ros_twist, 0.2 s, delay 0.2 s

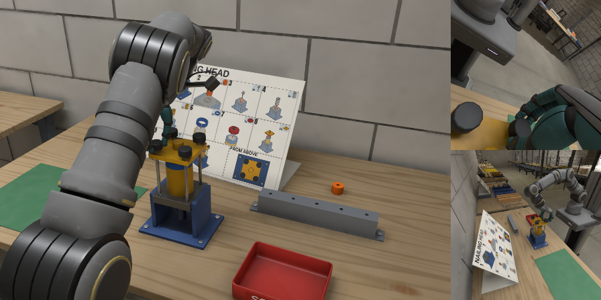R 462 143 221, 1 0 -100, -87 48 -1, 22, tips 13 22 105, 21 56 106, 5 57 106. Base. Camera -174 -268 605, 82 33 -47, 38 -92 0

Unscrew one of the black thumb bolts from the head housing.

twist: {linear: {x: 0.000, y: 0.000, z: 0.000}, angular: {x: 0.00, y: 0.01, z: -2.09}}
gripper: {position: 0.029}
thumb: {thumb_x: 0.001, thumb_y: -0.015, thumb_z: 0.000}
index: {index_x: -0.002, index_y: 0.013, index_z: 0.000}
middle: {middle_x: 0.000, middle_y: 0.013, middle_z: 0.000}
cmd_vel: {linear: {x: 0.000, y: 0.000}, angular: {z: 0.00}}
